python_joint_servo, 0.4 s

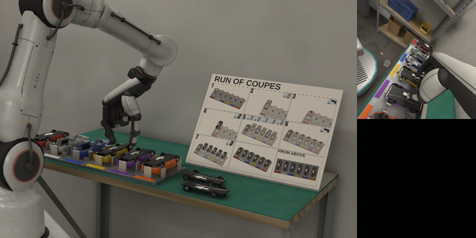R joints -21 11 102 6 88 -133, 460 261 72, 5 -10 -99, -45 88 -11, 31, tips 21 30 176, 21 103 177, 9 61 98, -14 58 87, -31 57 78. Torso joints 346. Base. Camera -260 -1224 497, 51 83 -21, 86 -51 5
arm.servo_j([-0.363, 0.187, 1.773, 0.106, 1.538, -2.318])
arm.gripper.move(0.031)
arm.move_thumb(0.021, 0.030, 0.176)
arm.move_index(0.021, 0.103, 0.177)
arm.move_middle(0.009, 0.061, 0.098)
arm.move_ring(-0.014, 0.058, 0.087)
arm.move_little(-0.031, 0.057, 0.078)
torso.move(0.346)
base.move(0.000, 0.000, 0.000)

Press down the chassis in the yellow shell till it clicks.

arm.servo_j([-0.364, 0.189, 1.772, 0.083, 1.531, -2.307])
arm.move_thumb(0.021, 0.030, 0.177)
arm.move_index(0.021, 0.102, 0.177)
arm.move_middle(0.009, 0.061, 0.105)
arm.move_ring(-0.014, 0.058, 0.092)
arm.move_little(-0.030, 0.056, 0.083)
